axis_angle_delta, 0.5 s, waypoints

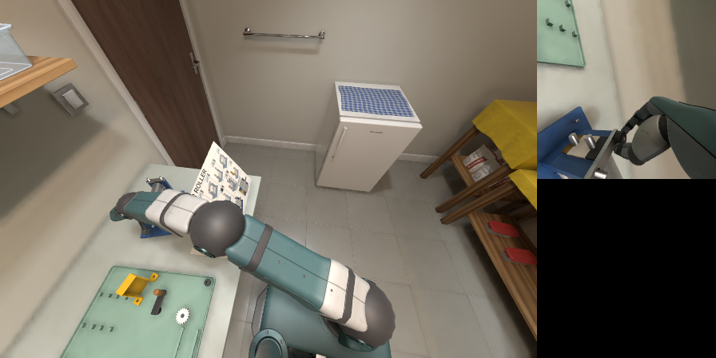R 212 765 158, 47 20 -86, -40 92 0, 6, tips 14 32 124, 16 64 125, 6 43 69. Base. Camera 13 189 803, 59 13 -80, 21 -98 0

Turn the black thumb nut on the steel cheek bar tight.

position: 0.4 0.1 0.2; rotation: -0.07 0.66 -0.75 45.5; gripper: 0.0; thumb: 0.6 2.4 -1.0; index: 0.3 -2.2 -0.8; middle: 0.0 0.0 -0.6
base: 0.0 0.0 0.0
